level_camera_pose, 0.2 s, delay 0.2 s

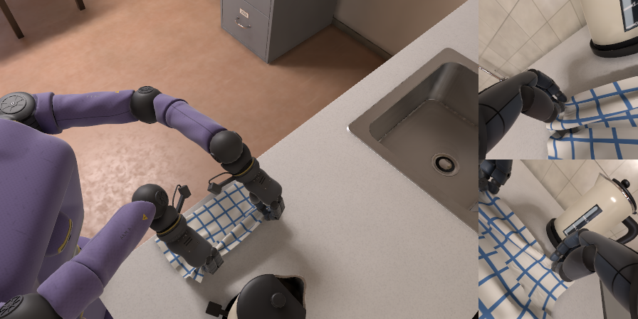R -59 866 283, 10 99 -11, 77 -14 -62, 0, tips 17 38 103, 26 50 106, 7 50 106. L 80 867 406, 9 99 -10, -89 12 45, 0, tips 18 -39 102, 26 -49 106, 7 -49 106. Camera 919, 2 84 54, 100 -2 0
R485717321510599489577486438000t500500500i500500500m500500500 L520717351509599490411512545000t500500500i500500500m500500500

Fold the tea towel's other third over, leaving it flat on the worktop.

R485716322511599487577483439000t502518491i500485491m500491496 L519716352510599488412515544000t502482491i500516491m500509496
